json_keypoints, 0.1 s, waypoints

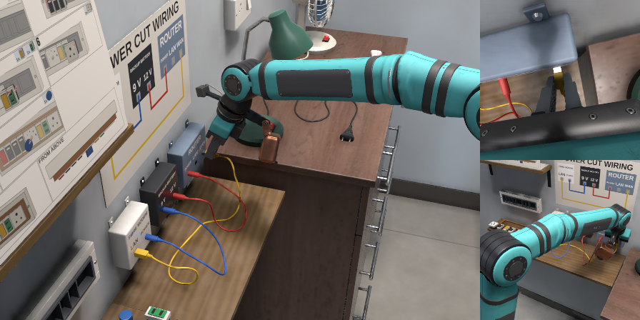R 817 -163 114, 38 2 -93, 6 -100 0, 14. Base. Camera 311 924 921, 30 -76 -57, -93 -37 0
{"arm": {"points": [771.6, -166.1, 225.0, 816.0, -146.6, 113.9, 818.1, -180.3, 114.0]}, "base": [0.0, 0.0, 0.000]}

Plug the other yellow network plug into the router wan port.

{"arm": {"points": [782.4, -166.1, 225.1, 828.1, -149.4, 114.5, 829.9, -176.6, 114.6]}, "base": [0.1, 0.1, 0.000]}
